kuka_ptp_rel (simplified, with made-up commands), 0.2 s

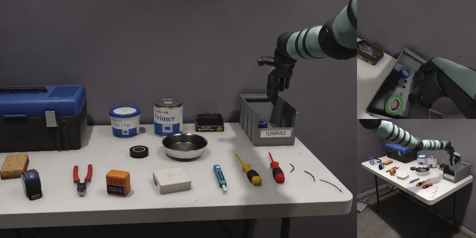R joints -6 51 35 10 -49 1, 748 63 893, 0 0 -100, 100 -8 0, 19, tips 15 23 124, 23 70 125, 5 43 74, -11 40 66, -27 38 60. Torso joints 399. Base. Camera -505 385 1254, 94 1 -33, 1 -100 0

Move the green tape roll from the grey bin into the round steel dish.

PTP_REL {A1 -0.03, A2 -0.26, A3 1.11, A4 0.20, A5 -0.85, A6 -0.23}
GRIP(19.3)
SET_torso({t1 -14.5})
